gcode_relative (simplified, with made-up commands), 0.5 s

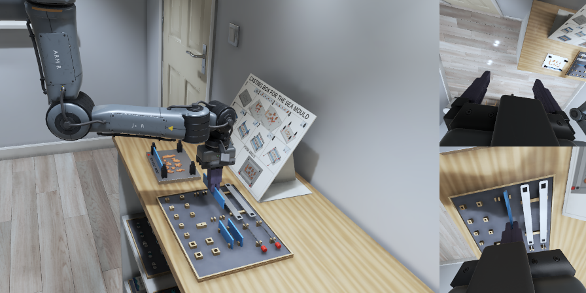R 405 -289 72, 0 0 -100, 100 0 0, 3. L 440 374 555, 0 0 -100, 0 -100 0, 94. Base. Camera -6 -1152 665, 39 81 -44, 91 -40 8

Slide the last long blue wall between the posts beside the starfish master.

T1 G91 G1 X3.7 Y106.9 Z31.6 A-0.1 B0.2 C-1.7 S0.0
